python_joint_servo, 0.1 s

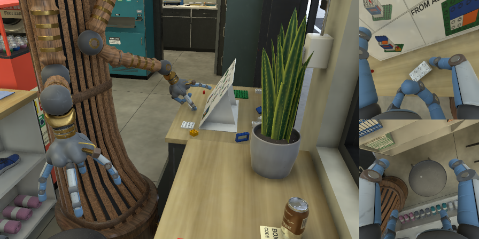R joints 21 -4 16 109 5 -99 99, 444 -501 898, 12 0 -99, -70 -71 -8, 195, tips 0 -110 179, 109 0 179, 0 109 179, -109 0 179. L joints 78 -40 -13 111 6 -39 64, 306 441 789, 38 42 -83, 74 -67 0, 80, tips 0 50 179, 140 0 161, 0 -50 179, 26 0 113. Torso joints 585. Base. Camera 1064 -957 1487, -46 77 -45, 86 52 0
right.servo_j([0.367, -0.074, 0.281, 1.903, 0.093, -1.735, 1.723])
right.gripper.move(0.195)
right.move_thumb(0.000, -0.110, 0.179)
right.move_index(0.109, 0.000, 0.179)
right.move_middle(0.000, 0.109, 0.179)
right.move_ring(-0.109, 0.000, 0.179)
left.servo_j([1.357, -0.706, -0.224, 1.931, 0.113, -0.684, 1.109])
left.gripper.move(0.080)
left.move_thumb(0.000, 0.050, 0.179)
left.move_index(0.140, 0.000, 0.161)
left.move_middle(0.000, -0.050, 0.179)
left.move_ring(0.026, 0.000, 0.113)
torso.move(0.585)
base.move(0.000, 0.000, 0.000)

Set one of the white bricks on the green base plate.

left.servo_j([1.356, -0.695, -0.224, 1.908, 0.116, -0.673, 1.108])
left.move_index(0.141, 0.000, 0.161)
